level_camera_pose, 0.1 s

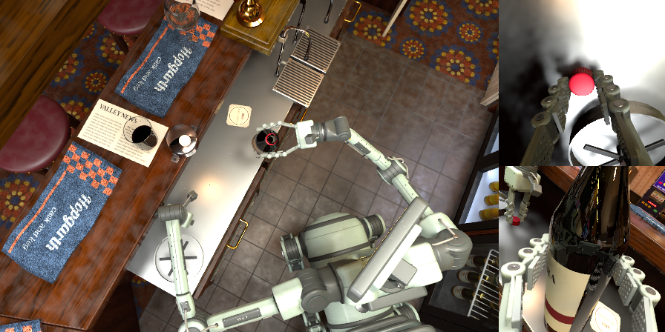R 38 1057 342, -98 17 -11, -16 -27 95, 71. L -239 1245 112, -3 100 1, 92 3 -38, 31. Camera 1273, -1 97 24, 100 1 0
R509764336402517489484473595071 L440811278497600501592503462031

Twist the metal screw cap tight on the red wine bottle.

R510764335402517489484473595062 L441808278494600503593506463000
